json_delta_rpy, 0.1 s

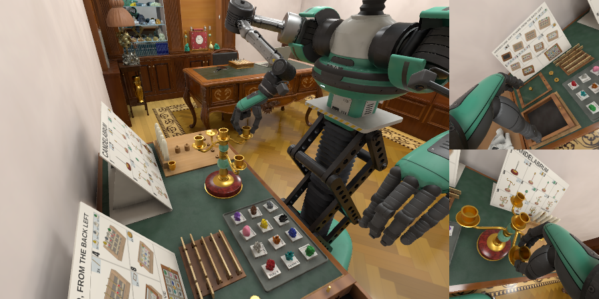R 384 -56 222, -1 0 -100, 90 -44 -1, 26, tips 16 27 124, 24 67 125, 6 68 126, -10 43 56, -22 42 51. L 395 430 315, 0 1 -100, -100 0 0, 96, tips 15 12 123, 21 -106 124, 4 -106 125, -13 -107 122, -28 -104 102. Base. Camera 734 544 579, -34 -77 -53, -91 41 0

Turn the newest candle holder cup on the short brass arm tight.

{"right": {"position": {"x": -0.4, "y": 0.2, "z": 0.0}, "rotation": {"roll": -0.3, "pitch": -0.1, "yaw": 11.8}}}
